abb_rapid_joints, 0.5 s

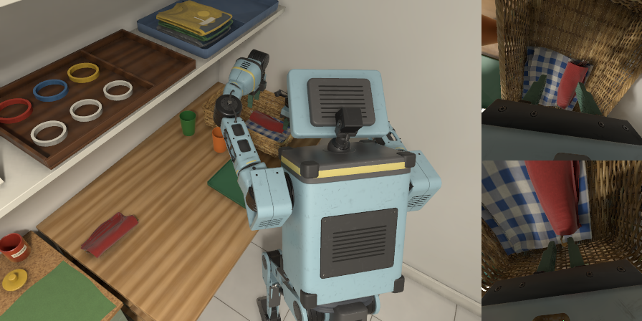R joints 126 8 -85 74 91 -95 20, 566 0 868, -1 1 -100, 72 -69 -1, 23. L joints 138 16 -94 55 101 -98 90, 653 149 954, 0 0 -100, 78 -63 0, 58. Torso joints 299. Base. Camera -498 493 1867, 65 -18 -74, -19 -98 7
T_ROB_R: MoveAbsJ [125.7,8.1,-85.0,74.0,90.8,-95.1,19.6], vmax, fine, tool0;
T_ROB_R: g_MoveTo 23.0;
T_ROB_L: MoveAbsJ [138.3,16.3,-94.0,55.0,101.4,-98.2,89.8], vmax, fine, tool0;
T_ROB_L: g_MoveTo 58.3;
Set_torso [299.1];
Set_base [0.0,0.0,0.0];

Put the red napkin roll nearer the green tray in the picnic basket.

T_ROB_R: MoveAbsJ [122.4,10.9,-86.7,78.9,88.5,-92.3,21.5], vmax, fine, tool0;
T_ROB_L: MoveAbsJ [138.4,16.3,-93.9,55.0,101.4,-98.2,89.8], vmax, fine, tool0;
